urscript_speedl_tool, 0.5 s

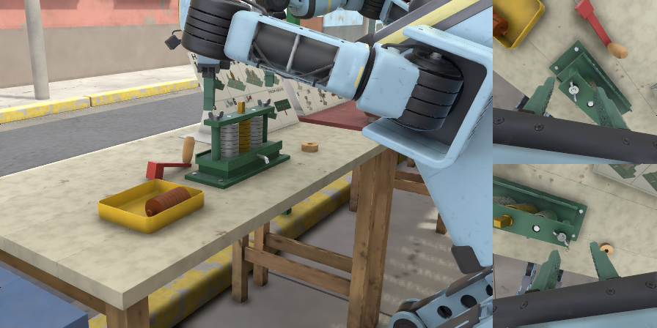R 64 189 1323, -1 100 0, 9 0 100, 46. L -82 214 1133, -2 100 0, 0 0 100, 60. Base. Camera 1201, 0 30 95, 100 -1 0

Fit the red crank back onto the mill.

speedl(in_tool([-0.081, 0.141, -0.064, 0.01, -0.01, 0.00]), a=5) # right
rq_move(148) # right
speedl(in_tool([0.090, -0.004, 0.085, 0.04, 0.16, -0.66]), a=5) # left
rq_move(115) # left
set_base([0.000, 0.000, 0.000])
